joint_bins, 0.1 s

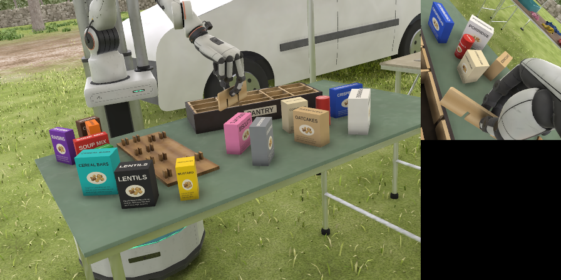R joints -32 24 105 26 16 -39, 597 394 147, 1 4 -100, 75 66 4, 1, tips 21 56 177, 33 78 178, 9 78 178, -14 61 80, -31 60 72. Torso joints 516. Base. Camera 1948 50 491, -92 17 -34, 23 97 -12

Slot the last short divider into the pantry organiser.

128 127 129 145 132 102 0 128 128 128 128 128 128 128 128 128 128 128 128 128 128 128 128 128 128 128
